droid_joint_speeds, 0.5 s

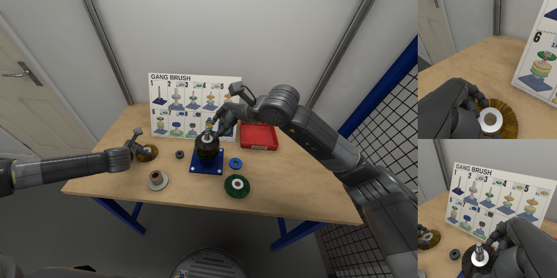R joints 62 26 -53 111 -125 73 -111, 462 39 222, -14 56 -81, 98 22 -1, 33, tips 15 14 125, 14 80 126, 6 44 74, -10 40 66, -21 39 59. L joints 66 70 -97 114 14 -60 144, 486 352 27, 47 -30 -83, -53 -85 0, 33, tips 15 -13 124, 15 -79 125, 7 -43 74, -10 -40 66, -21 -39 59. Torso joints 334. Base. Head 7 46. Camera 78 12 576, 68 9 -73, 13 -99 0

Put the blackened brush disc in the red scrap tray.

[-0.11, -0.14, -0.08, -0.27, -0.08, -0.21, -0.18, 0.66, 0.000, 0.000, 0.000, 0.000, 0.000, 0.000, 0.000, 0.000, 0.000, 0.000, 0.000, 0.000, 0.000, 0.000, 0.000, 0.00, 0.00, 0.00, 0.00, 0.00, 0.00, 0.00, 0.64, -0.002, 0.000, 0.002, 0.001, -0.002, 0.002, 0.000, 0.000, 0.000, 0.000, 0.000, 0.000, 0.000, 0.000, 0.000, -0.001, 0.000, 0.000, 0.000, 0.00, 0.00]
